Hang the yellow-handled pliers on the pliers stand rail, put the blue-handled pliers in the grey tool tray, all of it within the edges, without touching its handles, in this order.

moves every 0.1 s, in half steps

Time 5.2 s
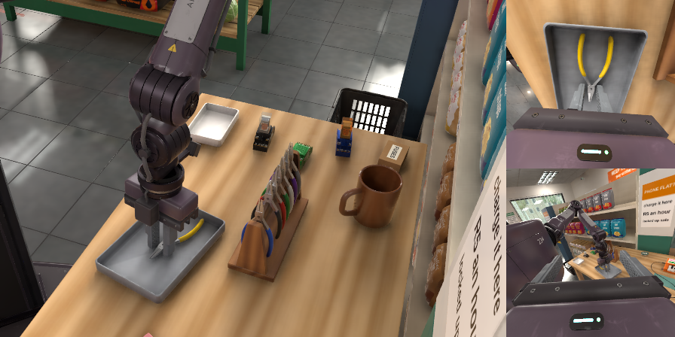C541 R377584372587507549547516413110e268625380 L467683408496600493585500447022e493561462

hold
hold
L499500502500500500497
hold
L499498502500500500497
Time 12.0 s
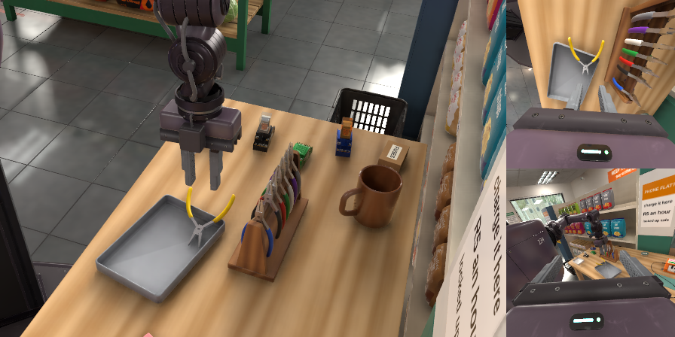C541 R377584372587507549547516413110e268625380 L484652415503600491596494472030e490576493

L495520507506498499500e504470481
L491532506507500497500e503442468
L489552505508500496500e504426449
L489562505510500497500e507444434
L492548504507500497500
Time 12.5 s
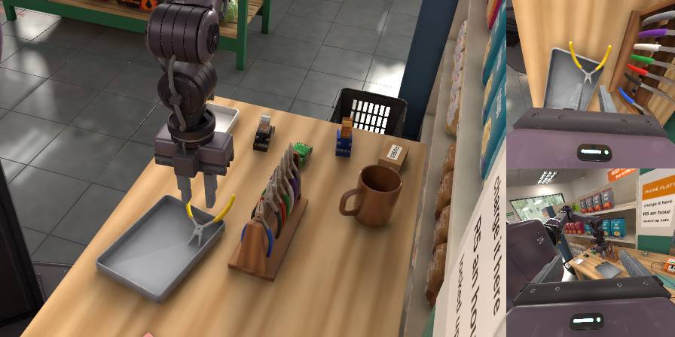C541 R377584372587507549547516413110e268625380 L483664416506600499596494473030e492563482

L495528504504500498500
L498512503
L498502503
hold
hold
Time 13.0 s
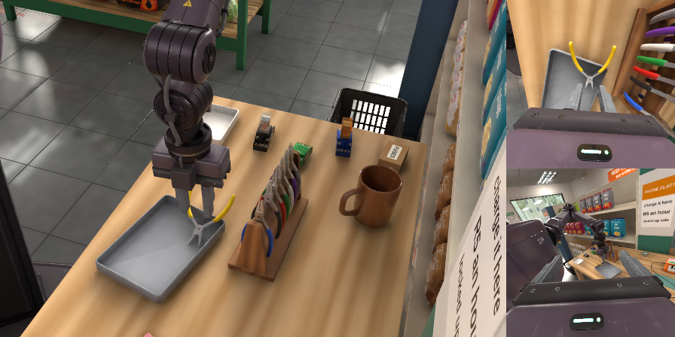C541 R377584372587507549547516413110e268625380 L482668416507600501596493473030e492562478

L499508502500498500496
L500518503
L502530504
L500538503497500500500
L499536504
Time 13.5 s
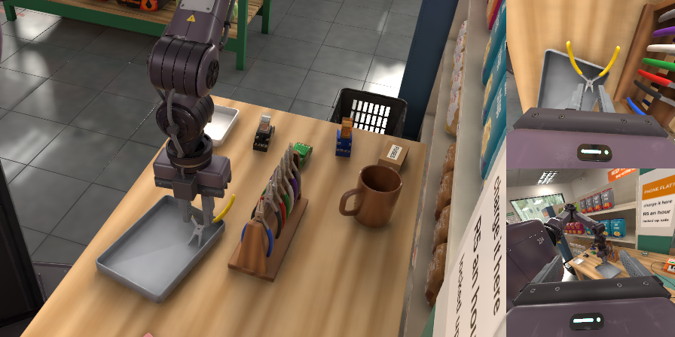C541 R377584372587507549547516413110e268625380 L482675416507600500596494473026e493563475

L499530504
L499522502
L497516500
L499508502
hold
